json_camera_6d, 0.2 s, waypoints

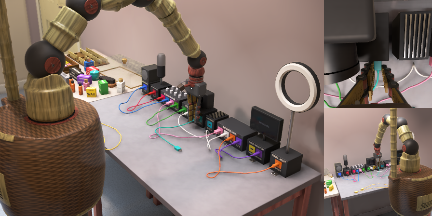R 146 44 1882, -1 91 42, 58 35 -74, 17. Base. Camera 1697, 0 -90 -43
{"arm": {"position": [0.146, 0.044, 1.882], "rotation": [0.818, -0.239, 0.523, 0.575, 0.348, -0.740], "gripper": 0.017}, "base": [0.000, 0.000, 0.000]}

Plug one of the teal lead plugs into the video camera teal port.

{"arm": {"position": [0.157, 0.037, 1.887], "rotation": [0.818, -0.265, 0.510, 0.575, 0.347, -0.741], "gripper": 0.000}, "base": [0.000, 0.000, 0.000]}
